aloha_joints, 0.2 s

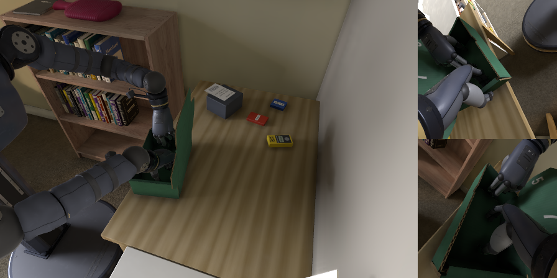R joints 75 4 -100 72 89 -37 -27, 512 155 797, 13 2 -99, 1 100 2, 71, tips 12 3 124, 23 91 125, 6 87 125, -10 40 63, -22 39 57. L joints 24 52 -26 108 66 -82 -56, 471 302 817, 17 33 -93, -15 94 31, 14, tips 16 -37 122, 23 -66 124, 6 -65 123, -10 -41 60, -21 -41 55. Torso joints 661. Base. Camera 802 -321 1505, -19 68 -71, 97 26 -1
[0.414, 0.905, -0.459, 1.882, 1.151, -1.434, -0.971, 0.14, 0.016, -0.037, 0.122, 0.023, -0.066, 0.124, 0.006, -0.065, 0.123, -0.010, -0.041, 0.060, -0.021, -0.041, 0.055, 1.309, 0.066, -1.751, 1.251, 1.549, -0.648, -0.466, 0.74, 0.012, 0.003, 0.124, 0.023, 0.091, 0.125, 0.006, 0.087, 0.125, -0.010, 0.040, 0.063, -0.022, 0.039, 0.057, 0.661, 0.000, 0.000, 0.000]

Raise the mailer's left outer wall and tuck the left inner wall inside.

[0.425, 0.894, -0.466, 1.865, 1.149, -1.436, -0.978, 0.00, 0.019, -0.059, 0.113, 0.023, -0.059, 0.122, 0.006, -0.057, 0.121, -0.010, -0.043, 0.057, -0.021, -0.041, 0.053, 1.275, 0.055, -1.760, 1.204, 1.558, -0.643, -0.511, 0.69, 0.015, 0.007, 0.125, 0.024, 0.091, 0.125, 0.006, 0.087, 0.125, -0.010, 0.040, 0.063, -0.021, 0.039, 0.058, 0.660, 0.000, 0.000, 0.000]
